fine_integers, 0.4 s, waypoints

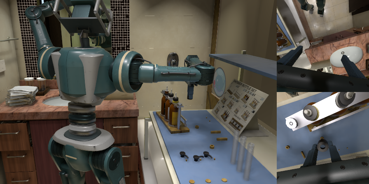R 485 -382 1062, 0 0 -100, 88 47 0, 30. L 347 231 1414, 0 0 -100, 0 100 0, 110. Base. Camera -816 -667 1462, 87 41 -28, 43 -90 0
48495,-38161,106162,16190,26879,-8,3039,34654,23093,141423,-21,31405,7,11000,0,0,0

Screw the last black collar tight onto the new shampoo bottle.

52149,-30084,110390,9019,30098,56,2172,34641,23076,141419,-23,31408,-3,11000,1,-1,0
